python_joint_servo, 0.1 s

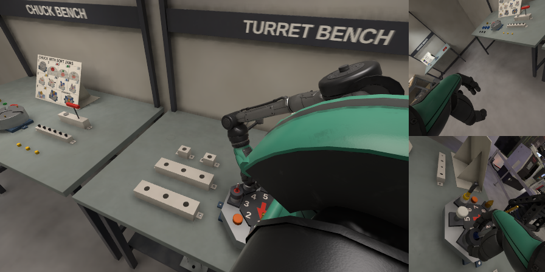R joints 79 86 -114 85 103 -89 -164, 217 -530 123, 0 -2 -100, -93 36 -1, 43, tips 15 18 124, 24 76 125, 7 75 125, -10 40 67, -21 39 60. L joints 87 87 -68 109 82 -74 23, 455 406 448, -1 0 -100, -100 -1 1, 43, tips 15 -17 125, 24 -76 125, 6 -76 125, -10 -41 66, -22 -39 59. Torso joints 426. Base. Head -51 38. Camera 56 -67 678, 49 -61 -62, -78 -63 0
right.servo_j([1.370, 1.505, -1.994, 1.486, 1.797, -1.556, -2.860])
right.gripper.move(0.043)
right.move_thumb(0.015, 0.018, 0.124)
right.move_index(0.024, 0.076, 0.125)
right.move_middle(0.007, 0.075, 0.125)
right.move_ring(-0.010, 0.040, 0.067)
right.move_little(-0.021, 0.039, 0.060)
left.servo_j([1.521, 1.523, -1.187, 1.901, 1.430, -1.295, 0.398])
left.gripper.move(0.043)
left.move_thumb(0.015, -0.017, 0.125)
left.move_index(0.024, -0.076, 0.125)
left.move_middle(0.006, -0.076, 0.125)
left.move_ring(-0.010, -0.041, 0.066)
left.move_little(-0.022, -0.039, 0.059)
torso.move(0.426)
base.move(0.000, 0.000, 0.000)
head.move(-0.894, 0.664)

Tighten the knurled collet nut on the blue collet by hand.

right.servo_j([1.366, 1.504, -1.993, 1.473, 1.818, -1.551, -2.844])
right.gripper.move(0.034)
right.move_thumb(0.015, 0.022, 0.124)
right.move_index(0.024, 0.072, 0.125)
right.move_middle(0.007, 0.070, 0.125)
left.move_little(-0.021, -0.039, 0.059)
